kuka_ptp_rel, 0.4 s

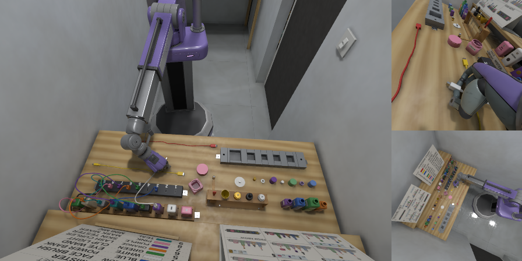R joints 16 74 208 34 -73 -69, 706 -74 1, -23 6 -97, 66 74 -12, 0, tips 18 37 104, 19 57 104, 7 32 74, -8 28 67, -16 31 57. Torso joints 692. Base. Camera 1110 69 891, -55 3 -83, 9 100 -2

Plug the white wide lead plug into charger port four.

PTP_REL {A1 -3.30, A2 2.41, A3 11.3, A4 -18.19, A5 -6.23, A6 2.49}
GRIP(0.3)
SET_thumb({thumb_x -0.1, thumb_y -1.0, thumb_z 0.2})
SET_index({index_x 0.1, index_y 0.5, index_z 0.5})
SET_middle({middle_x 0.1, middle_y 1.4, middle_z 0.6})
SET_ring({ring_x 0.1, ring_y 0.9, ring_z -0.9})
SET_little({little_x -0.2, little_y 0.0, little_z 2.2})
